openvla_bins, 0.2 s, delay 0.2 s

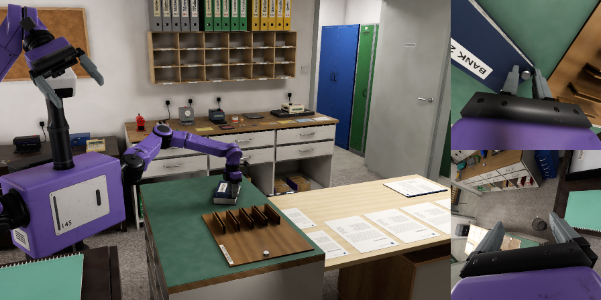R -324 -134 799, 66 74 -13, -70 55 -46, 94. L 36 212 1762, 1 96 29, 48 25 -84, 30. Base. Camera 782, -1 -96 -30

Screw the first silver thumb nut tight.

128 128 128 128 128 128 255 128 129 128 127 42 101 81 128 128 128
